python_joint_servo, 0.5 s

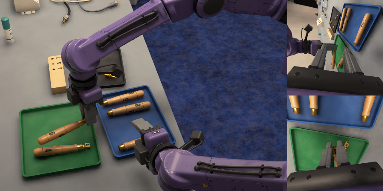R joints 114 0 -3 45 27 -83 11, 669 -258 77, 0 1 -100, -17 99 1, 13. L joints 99 20 65 70 19 -49 8, 594 -86 149, 0 -94 -34, 0 34 -94, 42. Torso joints 687. Camera 901 636 976, -30 -68 -67, -91 41 -1
right.servo_j([1.996, -0.001, -0.054, 0.782, 0.473, -1.441, 0.200])
right.gripper.move(0.013)
left.servo_j([1.728, 0.347, 1.130, 1.222, 0.323, -0.854, 0.143])
left.gripper.move(0.042)
torso.move(0.687)

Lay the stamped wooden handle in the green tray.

right.servo_j([1.902, -0.019, -0.104, 0.676, 0.529, -1.458, 0.561])
right.gripper.move(0.000)
